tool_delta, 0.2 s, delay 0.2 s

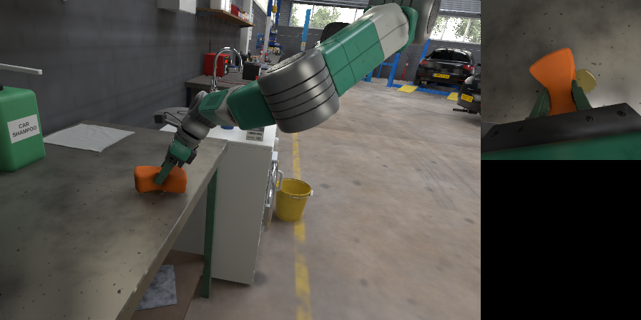R -184 369 729, -52 85 -5, -10 0 99, 38. Base. Camera 1298, 4 38 92, 100 -9 0

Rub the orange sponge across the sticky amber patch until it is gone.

R491497522499500500499 B500500500
